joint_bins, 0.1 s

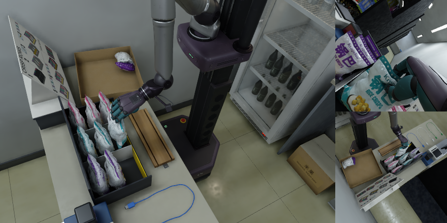R joints -22 54 15 117 30 -63 -40, 538 221 1071, 53 -18 -83, 81 40 43, 5, tips 16 36 124, 20 56 125, 4 56 124, -12 52 122, -28 53 110. Torso joints 918. Base. Camera 683 838 1896, -32 -55 -77, -90 42 8

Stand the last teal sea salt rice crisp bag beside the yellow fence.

126 134 128 124 128 126 129 0 128 128 128 128 128 128 128 128 128 128 128 128 128 128 128 128 128 128 128
